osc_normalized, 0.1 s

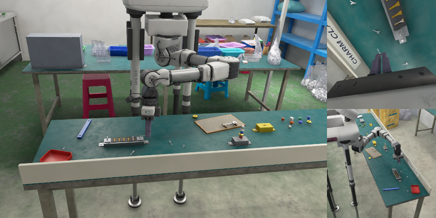R 664 -137 938, 18 -4 -98, -96 20 -18, 6. Base. Camera 1574 -232 1502, -88 15 -44, 15 99 4

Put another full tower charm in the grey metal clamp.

[-0.062, -0.057, -0.002, -0.013, 0.080, 0.305, 0.92, 0.000, 0.000, 0.000]
